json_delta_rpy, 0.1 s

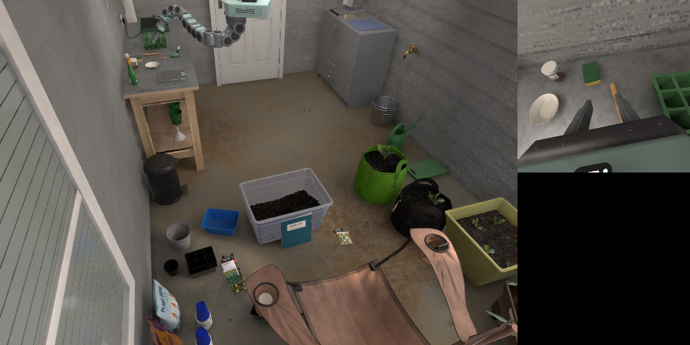R 853 -75 1013, 54 34 -77, 53 -85 0, 50. Base. Camera -487 2556 2032, 12 -74 -66, -99 -16 0

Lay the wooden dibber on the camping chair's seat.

{"base": {"forward": 3.7, "left": -7.7, "turn_left": -0.2}}
